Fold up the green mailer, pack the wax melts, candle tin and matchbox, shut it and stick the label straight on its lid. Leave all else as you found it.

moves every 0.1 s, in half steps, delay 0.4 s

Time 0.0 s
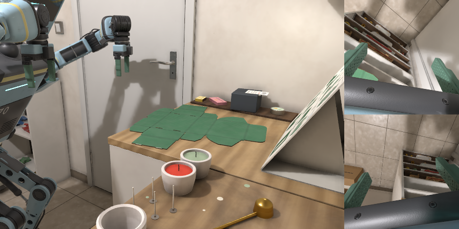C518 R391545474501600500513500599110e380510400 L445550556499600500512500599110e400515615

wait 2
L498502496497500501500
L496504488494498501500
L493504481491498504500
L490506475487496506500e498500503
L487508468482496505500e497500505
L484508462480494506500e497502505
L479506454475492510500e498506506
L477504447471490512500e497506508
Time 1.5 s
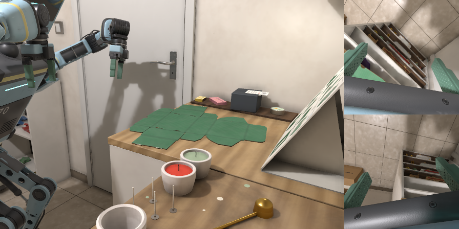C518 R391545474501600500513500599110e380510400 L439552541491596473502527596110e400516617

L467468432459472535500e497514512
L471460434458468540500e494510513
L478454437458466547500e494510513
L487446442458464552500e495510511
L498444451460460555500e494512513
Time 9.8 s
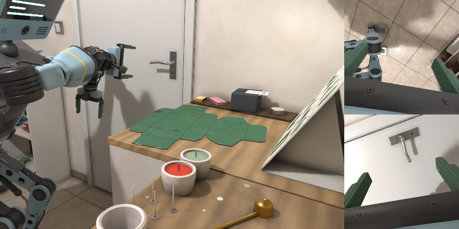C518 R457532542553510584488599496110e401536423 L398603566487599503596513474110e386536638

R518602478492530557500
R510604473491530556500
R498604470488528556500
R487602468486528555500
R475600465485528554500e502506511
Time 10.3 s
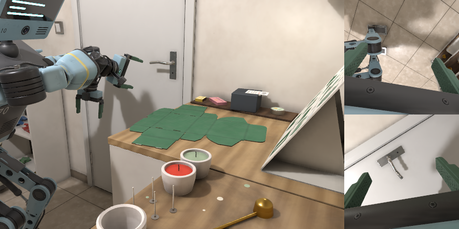C518 R462547539559530575458591496110e402537425 L398603566487599503596513474110e386536638

R465598461483528553500e502506511
R455594462480526554500e504506517
R448590462479524555500
R437580460477524554500
R433570460476524553500
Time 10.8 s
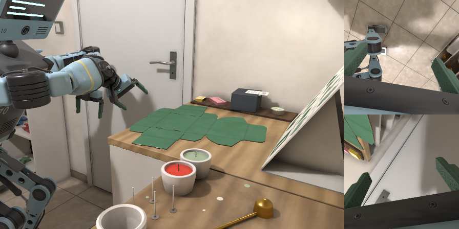C518 R461575531551567554419558505110e403540429 L398603566487599503596513474110e386536638

R437558465478518545500
R449546472482514536500
R470524484489508521500
hold
R499500502
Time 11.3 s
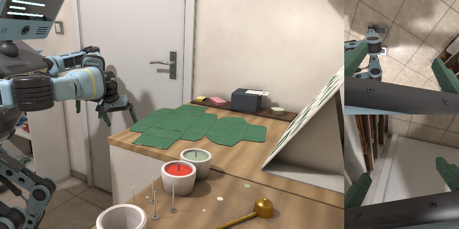C518 R446598520520594529403515519110e404544433 L398603566487599503596513474110e386536638

hold
hold
hold
R500496500 L500496500
R500488500e498508499 L500488500e501512503
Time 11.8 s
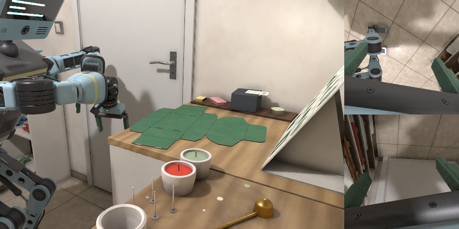C518 R439604516505598520403500525110e404546435 L398603566487599503596513474110e386536638

R500476500e496512500 L500476500e498514503
R500464500e493504503 L500466500e498504503
R500454500e492494505 L500456500e497492501
R500450500e491488506 L500450500e497486501
R500452500e491482506 L500452500e496480500
R502454501499500497500e491476506 L501454498e497474498
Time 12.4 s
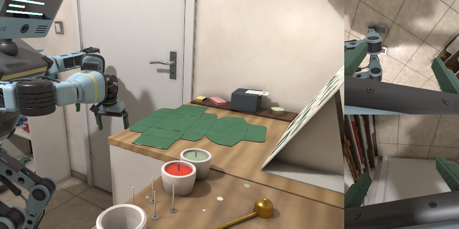C518 R439601516505598520403500525110e404547435 L398600566487599503596513474110e386538638

R500456500e491474506 L501456498e497472498
R500454500500500500500e493472507 L500454500e497472498
R501454498e493470507 L500454500e496472500
R500456500e493468507 L500456500e497470498
R500454500e493468507 L500454500e497468498
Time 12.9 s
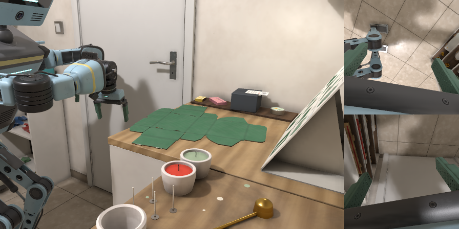C518 R439588516506598520403501525110e402543436 L398587566487599503596513475110e385533638

R500454500e493470507 L500454500e496470500
R500458500e493470507 L500458500e497472498
R500462500e491470506 L500462500501500498500e497472498
R500460500e490470508 L500460500e495472497
R500456500e489470510 L500458500e494472498
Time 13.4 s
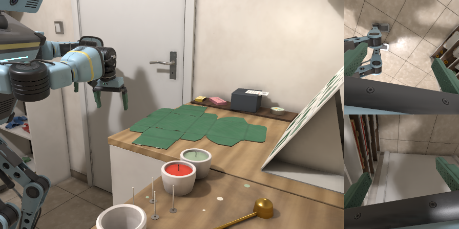C518 R440576516506598520403501525110e400535438 L398575566487599503596513475110e384525638

R500460500e488472511 L500460500e492474497
R499470502e485476512 L500468500499500502500e492476497
R499484502e485484512 L500480500e492486497
Re489502510 Le495502497
R498504499499500502500
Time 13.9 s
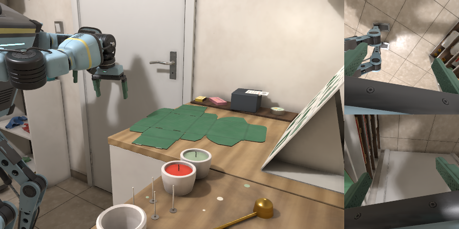C518 R440564516506598520403501525110e397527440 L398564566488599504596513475110e383518637

L500500500
L500496500500500500500
hold
hold
B504499499
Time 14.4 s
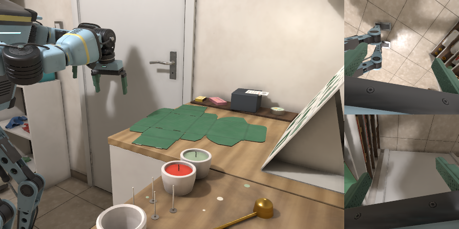C518 R439561516505598520403500525110e394525442 L398559566487599503596514475110e382515636

B513497497
B524494495
L507502497 B535491493
B544488491
B551486489
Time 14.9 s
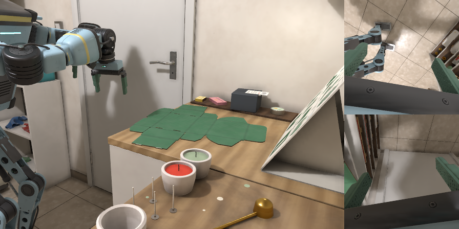C518 R439560516505598520403500525110e395525442 L398559566487599503596514475110e382515636

B557485487
B562484486
B564483486
B565483486
B564483486
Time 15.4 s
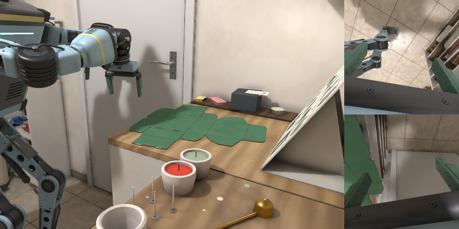C518 R458560505506598519404500528110e411524432 L419559555487599504595514472110e404515626

B560484487
B555486488
B549488489
B541489491
B531492493
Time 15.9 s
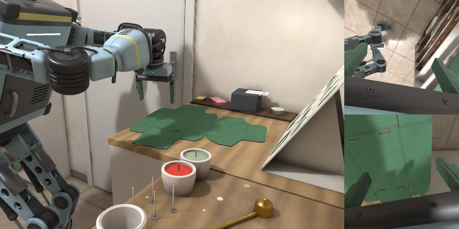C518 R490560483507598519406500533110e440524413 L454559536487599504593514467110e443515607

B521495496
B510497498
hold
hold
hold
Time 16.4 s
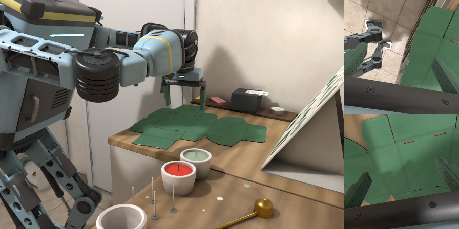C518 R512561467507598519407500536110e459524398 L477559521487599505592514464110e470515592

hold
hold
hold
hold
R496510507500500500483 L494512506500500500473
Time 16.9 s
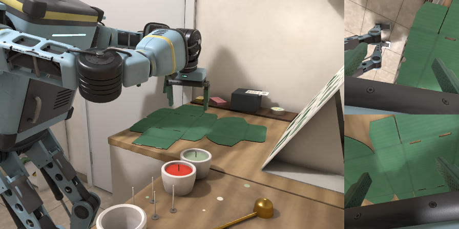C518 R514560464508598519407500537110e461524397 L480559519487599505592514463110e472515591

R491520514500498500466 L489526510500498500460
R487524518 L487534513500498500460
R488520516 L488530511500498500461
R492514509 L491518506
hold
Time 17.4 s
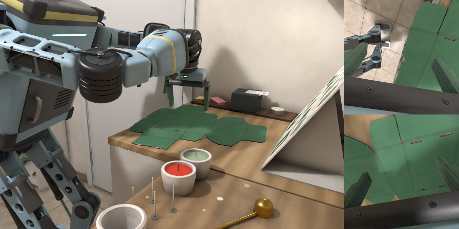C518 R515561465507598519407500537110e461525397 L480560519487599505592514463109e472515591

L500500500
hold
hold
hold
R506524509 L493520489501500503477
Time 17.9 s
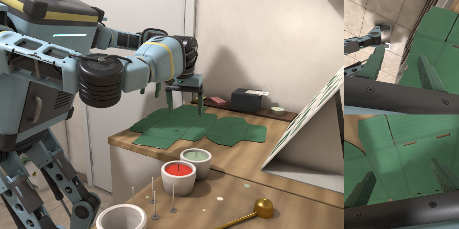C518 R512565468507598519407500536086e461528398 L477566521487599505592514464056e469517594

R513548517 L488540478501500503460
R516562524 L485550472502500504460
R515560521501500498500 L486550470502498504464
R509552513 L491554477
R504540505 L497552486
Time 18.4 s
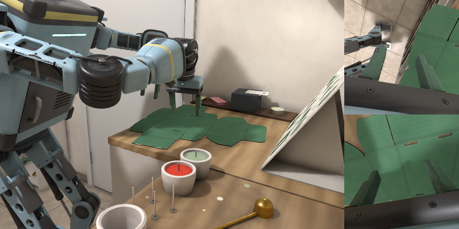C518 R513569469507598519407500536076e461528399 L476569520486599505592515464043e469518593

R501530503 L502542494
R500528500 L502530497
R500528500 L502516501
hold
L504500500
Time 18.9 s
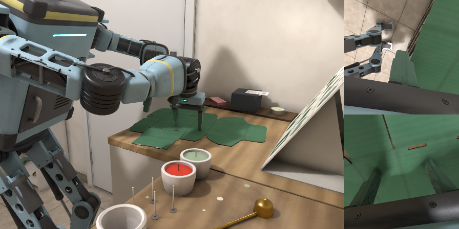C518 R516582473508598520407500536076e459534405 L474583514484598506592517465000e473526587

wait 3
L504500500
L506500502
hold
L504498500
hold
hold
